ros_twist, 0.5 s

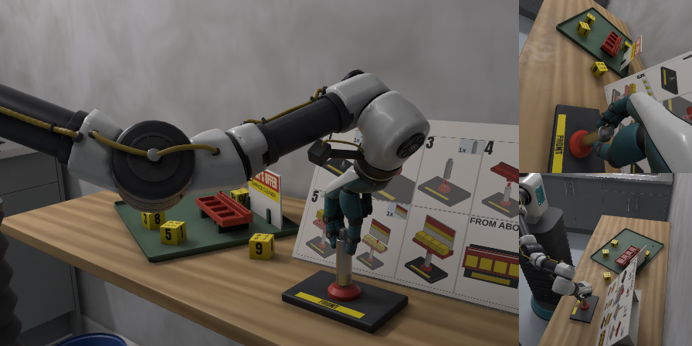R 498 -504 105, -1 0 -100, 49 87 0, 16, tips 15 30 125, 25 62 126, 6 61 125, -10 43 56, -22 41 51. Base. Camera -181 -928 424, 73 64 -25, 65 -76 -4

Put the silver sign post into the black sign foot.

twist: {linear: {x: -0.003, y: 0.002, z: 0.000}, angular: {x: 0.00, y: -0.01, z: -1.39}}
gripper: {position: 0.002}
thumb: {thumb_x: 0.000, thumb_y: 0.000, thumb_z: 0.000}
index: {index_x: 0.000, index_y: 0.000, index_z: 0.000}
middle: {middle_x: 0.000, middle_y: 0.000, middle_z: 0.000}
ring: {ring_x: 0.000, ring_y: 0.000, ring_z: 0.000}
little: {little_x: 0.000, little_y: 0.000, little_z: 0.000}
cmd_vel: {linear: {x: 0.000, y: 0.000}, angular: {z: 0.000}}
